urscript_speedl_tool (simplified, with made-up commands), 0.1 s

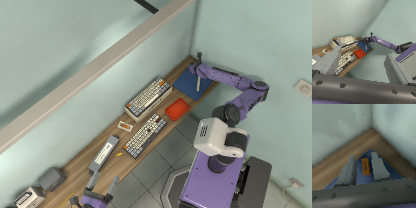R 210 1333 955, -23 69 69, 95 0 31, 34. L -227 991 165, 34 14 93, 88 -41 -26, 94. Base. Camera 1376, -2 89 45, 100 3 0

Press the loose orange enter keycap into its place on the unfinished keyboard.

right: speedl(in_tool([-0.026, -0.004, 0.026, -0.01, 0.04, 0.00]), a=5)
right: rq_move(173)
left: speedl(in_tool([0.000, 0.000, 0.000, 0.00, 0.00, 0.00]), a=5)
left: rq_move(0)
set_base([0.000, 0.000, 0.00])
